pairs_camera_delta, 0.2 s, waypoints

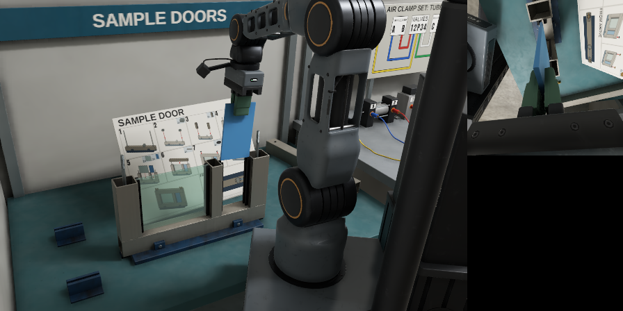R 15 -112 1036, -10 91 40, -46 -40 79, 4. Base. Camera 1453, 3 -90 -44

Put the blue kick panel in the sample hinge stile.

position x=+1 y=+4 z=+2 grip=-4 | base forward=+0 left=+0 turn_left=+0.0
